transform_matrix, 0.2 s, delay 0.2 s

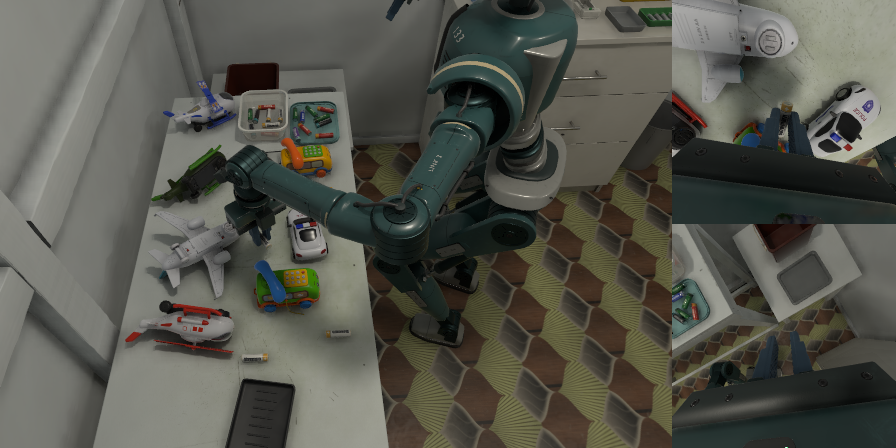R 370 -308 927, 43 8 -90, 17 -99 -1, 18. L 380 486 819, 1 0 -100, -48 -88 0, 13. Base. Camera 7 968 1614, 24 -57 -79, -92 -39 0
right matrix: 0.889 0.170 0.426 0.370 0.150 -0.985 0.082 -0.308 0.433 -0.009 -0.901 0.927; gripper: 0.018
left matrix: 0.879 -0.477 0.010 0.380 -0.477 -0.879 -0.001 0.486 0.010 -0.004 -1.000 0.819; gripper: 0.013
base: 0.000 0.000 0.000

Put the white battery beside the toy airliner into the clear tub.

right matrix: 0.889 0.170 0.425 0.370 0.150 -0.985 0.082 -0.307 0.433 -0.009 -0.901 0.927; gripper: 0.019
left matrix: 0.917 -0.398 0.006 0.412 -0.398 -0.917 -0.005 0.428 0.008 0.002 -1.000 0.875; gripper: 0.009
